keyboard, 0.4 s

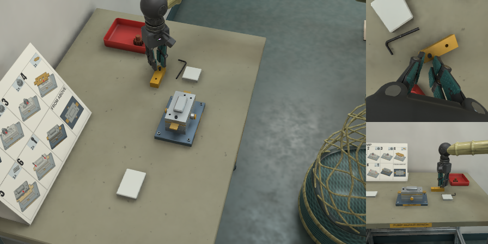R -89 1084 1203, 0 100 0, -87 0 -49, 21. Camera 1132, 0 76 65, 100 0 0

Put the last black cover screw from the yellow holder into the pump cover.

> d1 f2 x21
